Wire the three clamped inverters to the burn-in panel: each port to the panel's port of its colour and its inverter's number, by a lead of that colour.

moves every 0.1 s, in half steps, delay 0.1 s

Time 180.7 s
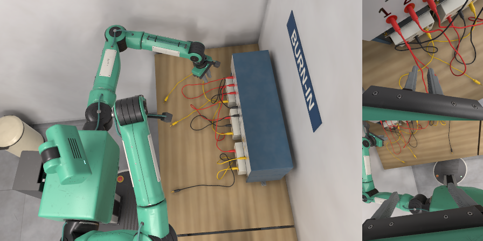C566 R453744354498597525508526404110e465736259 L500865461519597487431504428022e398798482

L380542486496580511500
L380542486492580508500e443490501
L382542486489580507500e449494499
L384542485484580504500
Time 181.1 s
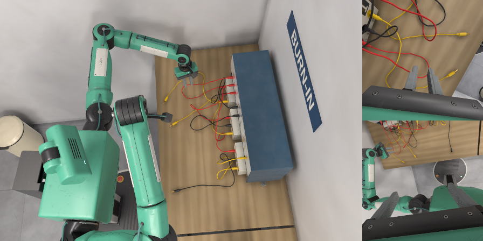C566 R452744354498597525508526404110e465736259 L475874458501597475402496480022e385796481

L386542485480580502500
L393546488480576501500
L418548490479564499500
L443550492483548498500
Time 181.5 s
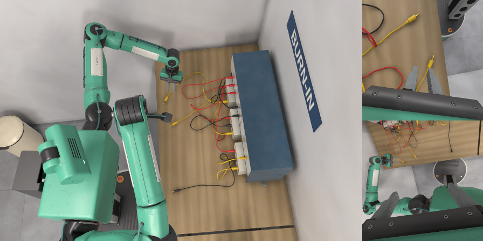C566 R452744354498597526508526404110e465736259 L453884455484592465406497535022e379793481

L470540496489526498500
L489524498496510499500
L496510499
hold
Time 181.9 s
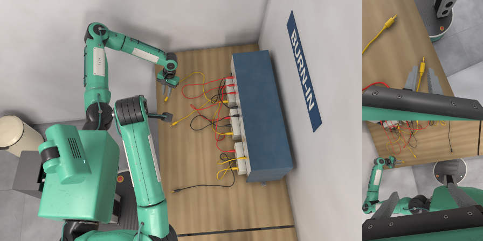C566 R453744354498597525508526404110e465736259 L449891455480590462411500546022e380793481

hold
hold
L497512495
L494526493
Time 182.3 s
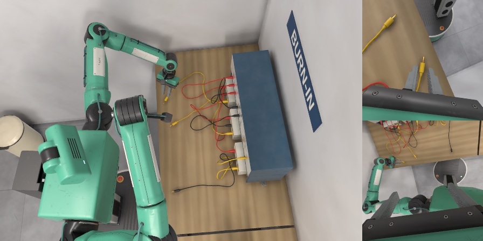C566 R452744354498597526508526404110e465736259 L449892455480590462411500546022e381793481

L494538493502500500500
L495542495
L497532495
L497518497500498498478
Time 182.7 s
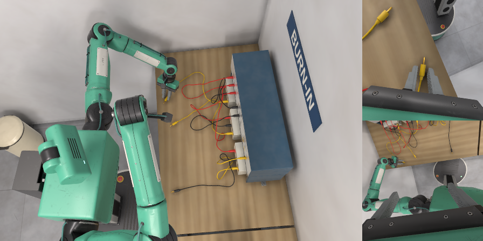C566 R453744354498597525508526404110e465736259 L448901454480591463411499546022e385795481

L498506498
hold
hold
hold
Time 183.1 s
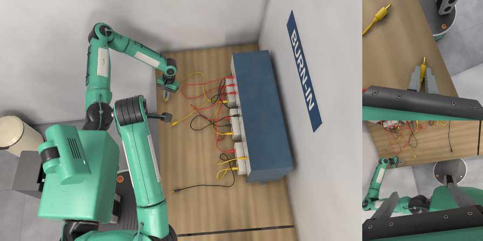C566 R453744354498597526508526404110e465736259 L448901454481591462411500545011e385795481

L498492498
L500480498502498502500
L509460488506490501500
L519442475509478502500e475498498
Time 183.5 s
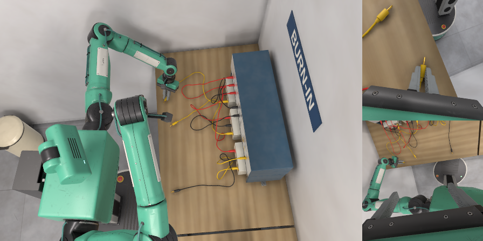C566 R453744354498597525508525404110e465736259 L449897453482591464409499542011e383794481

L534430459513462503500
L550424448517448502500
L561430437517442502500
L569444427516440500500
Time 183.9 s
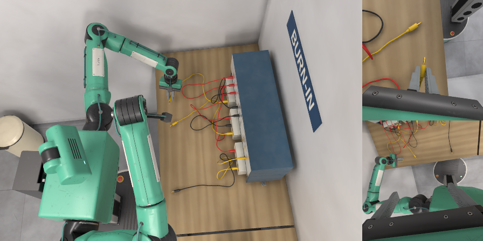C566 R452744354498597525508526404110e465736260 L459882443492595470400494508011e381794481

L576458421514440499500
L579466416512440497500
L579468414509440496500
L579470416507440496500
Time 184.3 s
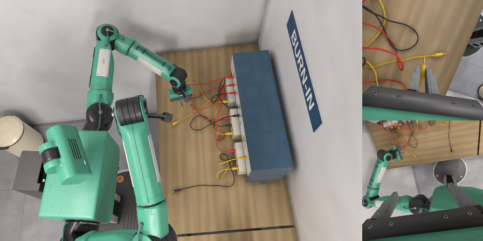C566 R453744354498597525508526404110e465736260 L477875425505598479407497464011e396799482

L579470416505440495500e601524491
L579470416503440493500e609520481
L579468416502440491500e609520475
L577470417500440490500e611516466
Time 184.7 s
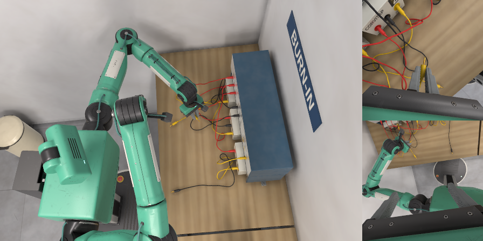C566 R453744354498597526508526404110e465736259 L495869408517598488432503427011e419804478

L577470417497440488500e608518461
L579468416497440486500e610514452
L577470417494440485500e608518443
L578472419492442483500e601516438
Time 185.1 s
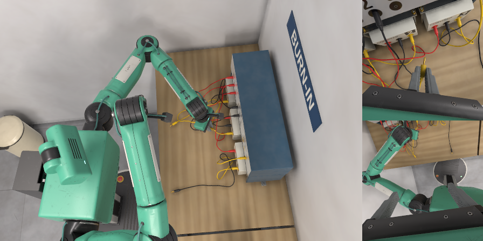C566 R453744354498597525508526404110e465736260 L513862390531595496471506405011e443807468

L575486432490448484500e585518440
L570498449491456486500e568516446
L559512470493468489500
L547520489496480493500
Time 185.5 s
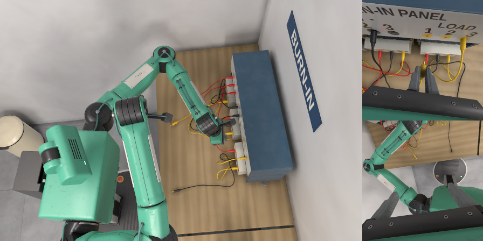C566 R453744354498597526508526404110e465735260 L528862379540591503504501400011e458811456

L531516499
L516506500498498498500
hold
L500498498
